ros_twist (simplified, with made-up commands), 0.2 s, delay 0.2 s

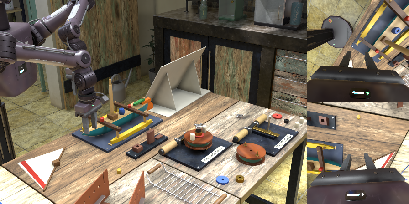R 485 -201 965, 0 0 -100, -30 -95 0, 40. L 358 51 1006, -2 -2 -100, 100 -4 -2, 43. Base. Camera 976 -1449 1677, -17 89 -42, 98 17 -3

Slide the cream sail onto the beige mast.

right_twist: {linear: {x: 0.153, y: -0.073, z: -0.144}, angular: {x: -0.03, y: -0.01, z: -0.98}}
right_gripper: {position: 0.040}
left_twist: {linear: {x: -0.001, y: -0.230, z: -0.123}, angular: {x: -0.49, y: 0.31, z: -0.58}}
left_gripper: {position: 0.043}
cmd_vel: {linear: {x: 0.000, y: 0.000}, angular: {z: 0.00}}
